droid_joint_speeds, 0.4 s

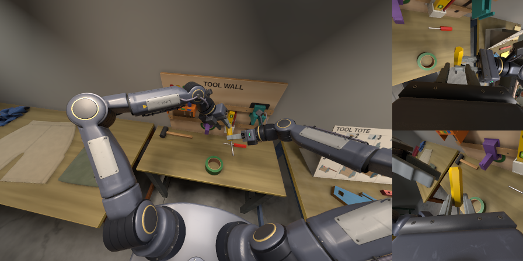R joints 46 34 55 108 10 39 -45, 464 -88 1046, 16 80 -58, 66 -52 -54, 25. L joints 18 43 65 93 144 -54 -136, 475 -43 1105, 11 -59 -80, -17 -80 57, 38. Torso joints 537. Base. Camera 50 13 1548, 64 11 -76, 17 -99 0

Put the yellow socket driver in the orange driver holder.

[0.00, 0.00, 0.00, 0.00, 0.00, 0.00, 0.00, 1.00, -0.09, 0.10, -0.08, 0.00, -0.07, 0.08, 0.06, 0.66, 0.000, 0.000, 0.000, 0.000]
